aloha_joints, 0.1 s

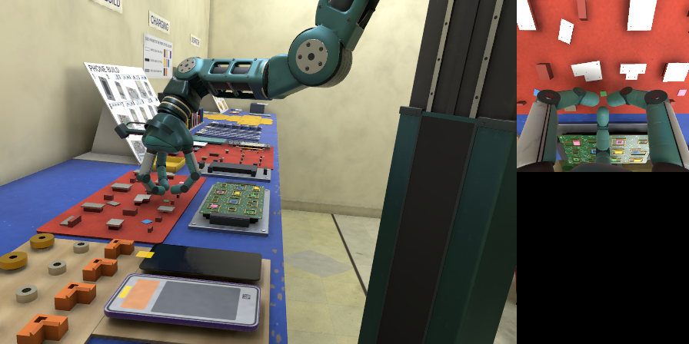R joints 50 13 74 40 -85 92, 377 -242 22, 0 0 -100, -81 -58 0, 14, tips 0 -15 137, 13 8 137, -13 8 137. Torso joints 813. Base. Camera 474 457 262, -38 -89 -25, -93 37 9
[0.868, 0.229, 1.285, 0.697, -1.475, 1.598, 0.09, 0.000, -0.015, 0.137, 0.013, 0.008, 0.137, -0.013, 0.008, 0.137, 0.813, 0.000, 0.000, 0.000]

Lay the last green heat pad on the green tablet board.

[0.870, 0.232, 1.269, 0.698, -1.464, 1.587, 0.09, 0.000, -0.016, 0.136, 0.013, 0.008, 0.137, -0.013, 0.008, 0.137, 0.812, 0.000, 0.000, 0.000]
